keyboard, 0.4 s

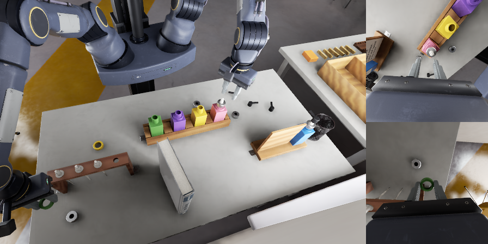R -355 599 122, 0 100 0, -90 0 -43, 35. L 197 519 482, 0 100 0, -77 0 64, 33. Base. Camera 693, 4 83 56, 100 -5 0

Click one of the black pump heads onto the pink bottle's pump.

R> d59 r64 w53 x8 L> d93 f16 w25 q10
